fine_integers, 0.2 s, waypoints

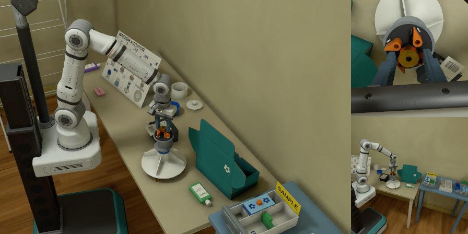R 452 -153 244, 0 0 -100, -80 60 0, 40. Base. Camera 198 -1514 1409, 17 76 -62, 98 -21 1
45160,-15291,24419,-13990,28086,24,3959,0,0,0

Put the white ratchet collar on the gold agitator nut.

45637,-14742,27177,-14823,27613,-26,3959,11,0,1
